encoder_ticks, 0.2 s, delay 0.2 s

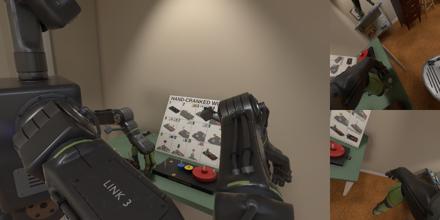R joints 40 76 -29 125 64 -79 42, 433 -331 968, -1 0 -100, 100 1 -1, 96, tips 15 -12 123, 21 106 124, 4 106 125, -13 107 122, -28 104 102. L joints 40 51 -56 131 61 -65 2, 339 94 839, 0 0 -100, -40 91 0, 26, tips 15 -26 124, 24 -67 125, 6 -68 125, -10 -40 66, -22 -39 60. Torso joints 380. Base. Camera 17 -589 1264, 52 82 -24, 85 -53 -1
2506,2910,1721,3472,2773,1153,2522,96,15,-12,123,21,106,124,4,106,125,-13,107,122,-28,104,102,2501,2632,1406,3538,2746,1311,2067,26,15,-26,124,24,-67,125,6,-68,125,-10,-40,66,-22,-39,60,380,0,0,2048

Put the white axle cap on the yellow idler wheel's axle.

2506,2910,1721,3472,2773,1153,2522,96,15,-12,123,21,106,124,4,106,125,-13,107,122,-28,104,102,2488,2632,1399,3528,2733,1326,2058,26,15,-26,124,24,-67,125,6,-67,126,-10,-40,67,-21,-39,60,380,0,0,2048
